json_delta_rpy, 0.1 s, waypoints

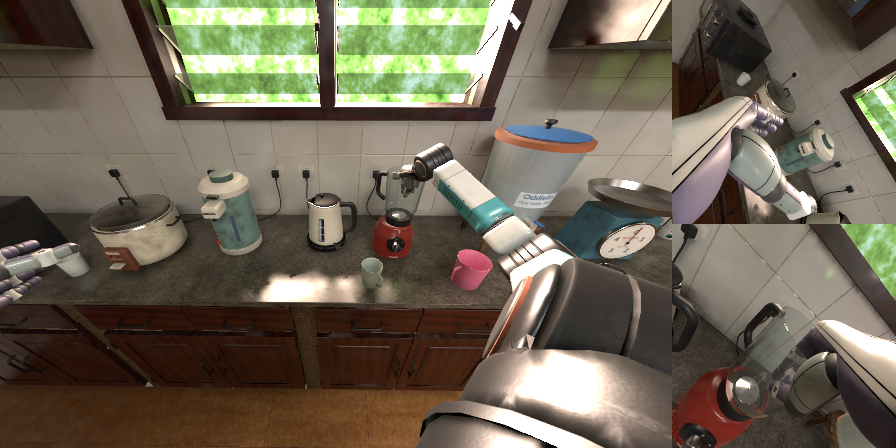R 432 -729 310, 14 -22 -96, 71 -66 26, 0, tips 16 34 121, 21 48 119, 5 43 121, -13 47 119, -28 59 108. L 546 63 458, 41 -90 -13, -87 -43 25, 93, tips 15 10 122, 21 -103 119, 4 -105 123, -13 -106 119, -28 -102 98. Camera 94 -62 669, 58 -57 -58, -70 -72 0

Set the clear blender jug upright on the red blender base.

{"right": {"position": {"x": -0.1, "y": 0.1, "z": 1.2}, "rotation": {"roll": -0.6, "pitch": -0.4, "yaw": 0.0}, "thumb": {"thumb_x": 2.0, "thumb_y": 40.9, "thumb_z": -25.0}, "index": {"index_x": -3.0, "index_y": -26.8, "index_z": -17.0}, "middle": {"middle_x": 0.8, "middle_y": -10.0, "middle_z": -6.6}, "ring": {"ring_x": 1.0, "ring_y": -3.2, "ring_z": -1.5}, "little": {"little_x": 0.1, "little_y": -0.4, "little_z": 0.1}}, "left": {"position": {"x": -0.1, "y": 0.6, "z": 0.3}}}
